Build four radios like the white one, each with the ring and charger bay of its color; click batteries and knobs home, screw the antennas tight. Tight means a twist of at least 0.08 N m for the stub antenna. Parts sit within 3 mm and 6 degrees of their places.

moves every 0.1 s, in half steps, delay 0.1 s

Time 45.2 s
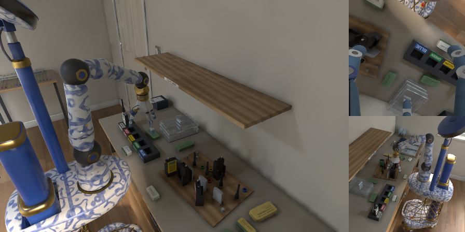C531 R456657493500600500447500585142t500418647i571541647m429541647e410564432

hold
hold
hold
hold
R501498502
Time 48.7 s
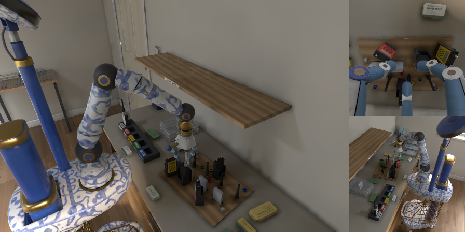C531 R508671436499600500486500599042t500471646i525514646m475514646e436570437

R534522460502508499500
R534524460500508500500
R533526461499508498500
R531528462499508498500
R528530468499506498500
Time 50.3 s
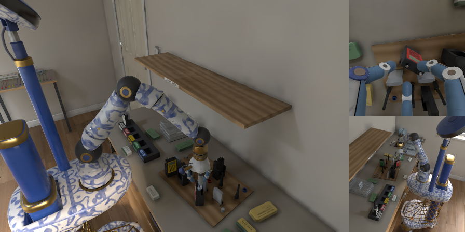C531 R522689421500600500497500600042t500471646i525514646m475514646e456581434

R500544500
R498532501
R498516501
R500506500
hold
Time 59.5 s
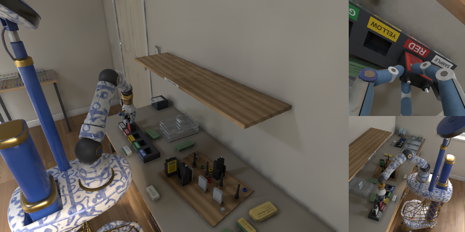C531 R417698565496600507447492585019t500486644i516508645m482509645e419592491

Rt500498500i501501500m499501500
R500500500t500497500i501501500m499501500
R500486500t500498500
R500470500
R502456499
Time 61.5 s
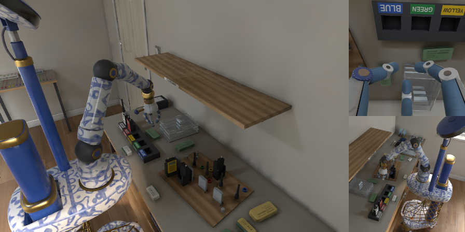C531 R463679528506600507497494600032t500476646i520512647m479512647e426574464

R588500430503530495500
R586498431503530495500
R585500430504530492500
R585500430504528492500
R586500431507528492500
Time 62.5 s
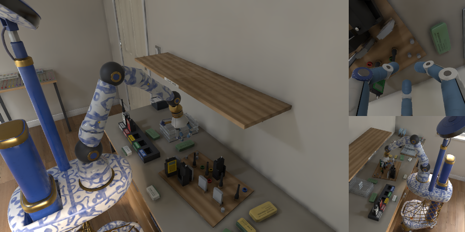C531 R509679492521597509548482586032t500476646i520512647m479512647e437573453

R585504430510528490500
R586506431511528488500
R586508431513528487500
R583510431513528487500e539520484
R574516439511524488500e539520484
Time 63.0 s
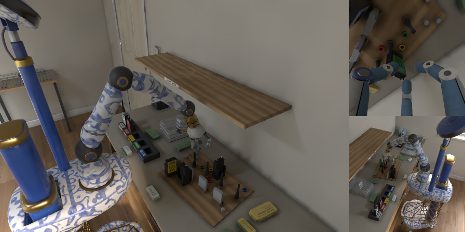C531 R532680474533594512566469569032t500476646i520512647m479512647e447577448

R561522451510520490500e538520483
R539524469508512494500e530518486
R522524483505506496500
R508516494
hold
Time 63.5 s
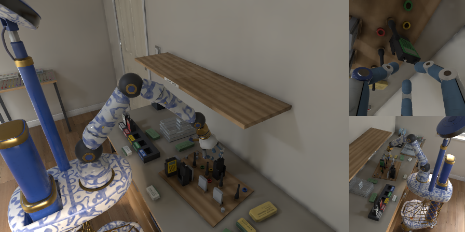C531 R546686462540590513573459555032t500476646i520512647m479512647e455582445

hold
hold
R492508496499500506500t500497500i503502500m498502500
R484516492498500514500t500495500i505503500m496503500
R484522492498500517500
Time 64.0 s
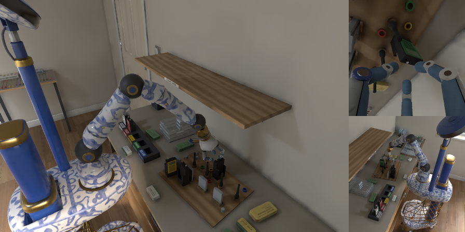C531 R546688462538591513574461555034t500475646i522512647m479512647e456582445

R490524497496500514500
R502526506
R513528513496502501500
R524524514498502497500
R526524513496502495500
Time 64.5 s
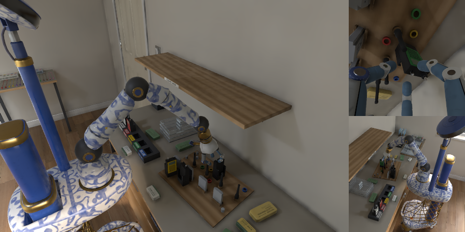C531 R546694463532594510577468556042t500471646i525515647m475515647e460587447

R516524508498502497500
R507522502499502498500
R503514500
hold
hold
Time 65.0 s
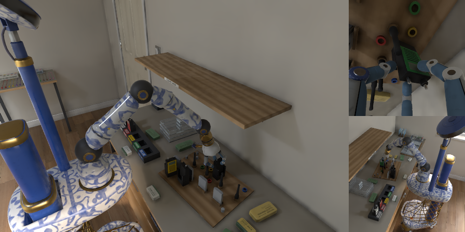C531 R549699464533594508577468555042t500471646i525515647m475515647e464591450

hold
Rt500502500i497498500m503498500
Rt500504500i495497500m505497500
Rt500504500
Rt500504501i495497500m505497500
Rt500504501i495497500m505497500
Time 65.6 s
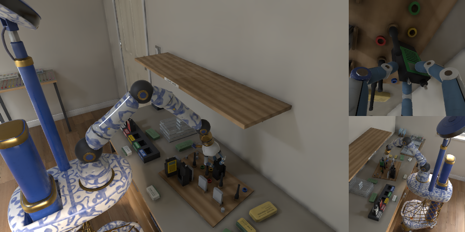C531 R549699464533594508577468555033t500475646i521512647m479512647e464591450

Rt500505500i495497500m505497500
Rt500506500i499500500m501499500
Rt500506499m501500499
Rt500506500i500500499
Rt500504498i492496497m508495497
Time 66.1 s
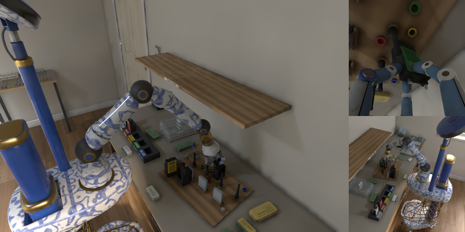C531 R549699464533594508577468555026t500482647i519511647m481511647e464591450

Rt500513493i479488489m521488489
Rt500521487i469482479m531482479
R500496500t500524485i467482476m534482475
R500484500t500523486m533484476
R498470501t500517491i473487483m527489484
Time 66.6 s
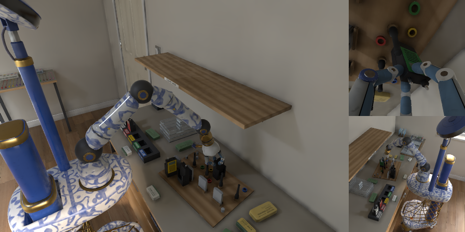C531 R549699464533594508577468555018t500486645i517509646m483507646e464591450

R493466511502496496500t500514492i475488485m525490485
R486468524504490492500t500516492i474487484m526490485
R471472544505484491500t500518490i471486481m529488481
R456472563505478491500t500521488i468484477m532487478
R443474576503474495500t500522487i467484476m533486477
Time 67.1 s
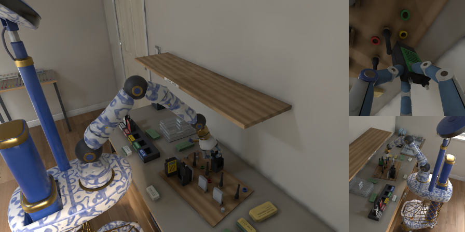C531 R545691471537592514571462560019t500486645i517509646m483507646e459586449

R435476582502472499500
R430478582498470501500
R426478577495470504500
R420478569492468506500
R413480561491464507500t500521488m534487477
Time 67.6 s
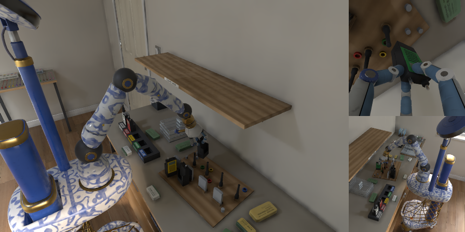C531 R526685492533592522552463577018t500486645i517509646m484508646e448579451

R407480554489462509500
R405480548489462509500
R404482543490462510500
R400482541492460509500
R399482537492460509500t500520488i466484475m534487476
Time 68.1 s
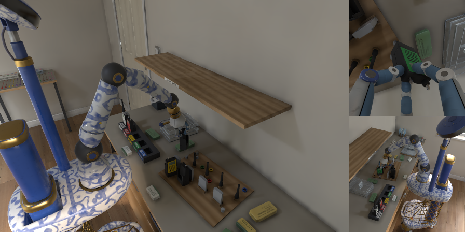C531 R501681505519596522525474593018t500487645i517509646m484508646e438573452

R399482537493460508500
R399484537496460508500
R398486535498458507500
R398486535499458506500
R398490535502460506500
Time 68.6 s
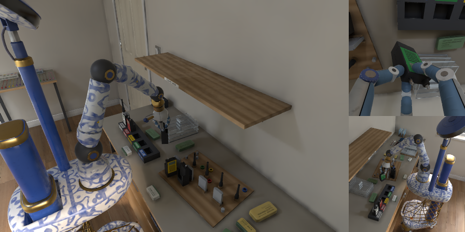C531 R474677514506597522490479597018t500487645i517509646m484508646e429569450

R398496535505460506500
R399502534507460505500
R408512530508464504500
R423524526508470504500
R443536518505478503500
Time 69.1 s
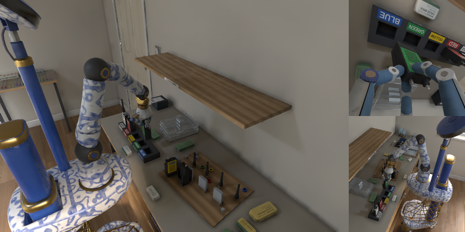C531 R448678523494596526459474587018t500487645i517509646m484508646e423568449

R462544513504484502500t500519489i465484474m535488476
R479544506504492502500
R493538501
R500522500i466485475
R500506500
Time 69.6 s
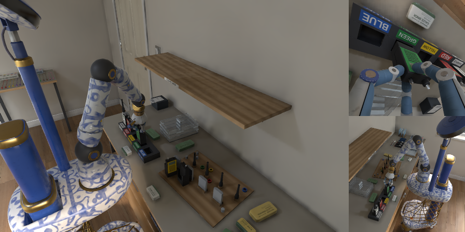C531 R441689525490595528451471582018t500487645i517509646m484508646e427570454

hold
R500498500500498500500
hold
R500498500500500500500
Rt500518490i465485475
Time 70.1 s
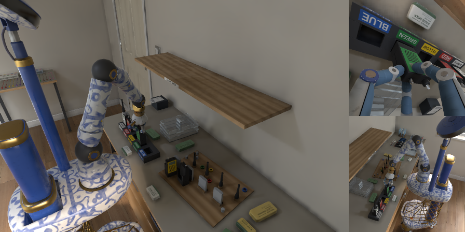C531 R441689526490595528450471582018t500487645i517509646m484508646e428571455

R500500500
R502504499504500502500
R503508498507498502500
R506510495510498503500
R505510496
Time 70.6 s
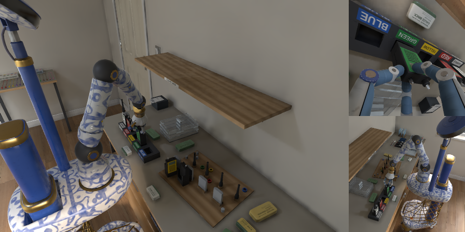C531 R441690525489594531450468581018t500487645i517509646m484508646e430571454

R503508498
R499508498
R499508498
R500510500t500517490i465486474m536488475
R500510500
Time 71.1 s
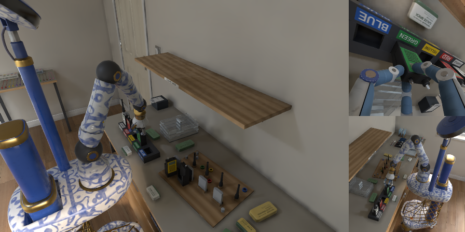C531 R442693525489594533450466580018t500487645i517509646m484508646e432572454

R500510500
R499510498m535489476
R500512500e502504509
R500512500e503504510
R500510500t501516491i464486474e505504506
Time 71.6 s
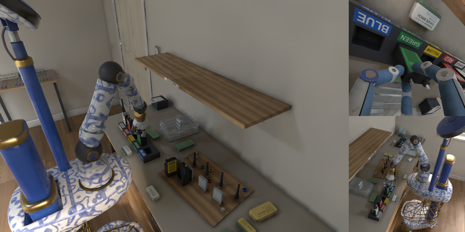C531 R442696525489594533450466580018t500487645i517509646m484509646e434573456

R502508499e508504504
R502508499e507504505
R500508500
R500508500
hold
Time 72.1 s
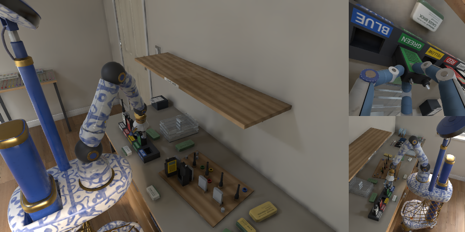C531 R442698525489594533450466580018t500487645i517509646m484509646e436574458

R500498500
hold
hold
Rt501515492i464487474
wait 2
R500500500t500511495i474488484m527491485
Rt500503499i491497497m509498497
Rt500499500i500501500m499500500
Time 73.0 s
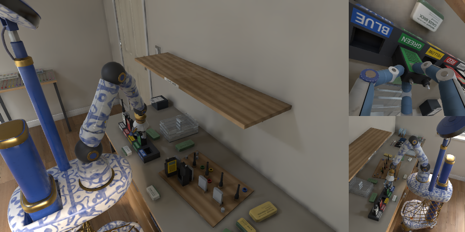C531 R442698525489594533450466580019t500486645i518509646m484509646e436574458

Rt500499500i501501500m499501500
Rt500498499m499501499
R500498500500502500500t500498499i501501499m499501499
R500486500t500496500i502502500m497502500
R500470500500498500500i503502500m497502500
R500452500i502501500m499501500
R500442497t500497501i499500500
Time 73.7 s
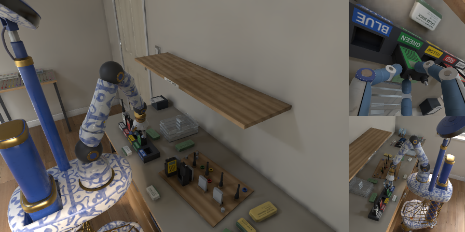C531 R442695525489594533450466580028t500481645i521512647m479511647e434573456

R508444491499500498500t500496501i499500500
R518450483496500498500
R532460467490500497500m500501500
R547468450488500497500t500499500
R561478436483502495500
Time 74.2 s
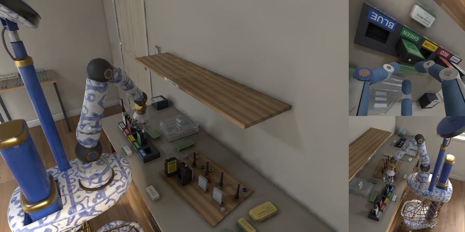C531 R445682521490595530450469581031t500477646i521512647m479511646e425568448

R571486425483502495500t500499500
R576492422483502495500
R576498422485500494500
R576500422486500496500
R576502419486502496500
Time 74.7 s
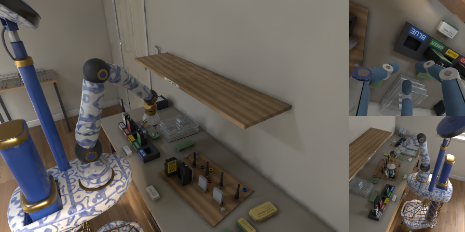C531 R463679502494598517450482584032t500476646i521512647m479512646e425567443

R576502419489502496500
R574504420489502496500
R576504419489502496500
R576504419492500496500
R574504420492500496500
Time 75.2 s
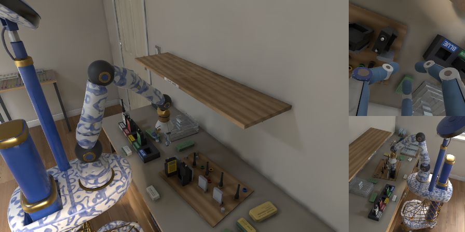C531 R483679481497600508450492586032t500476646i521512647m479512646e431568441

R574506420492502496500
R574512423492502496500
R571516425
R558522438495502497500
R542526454
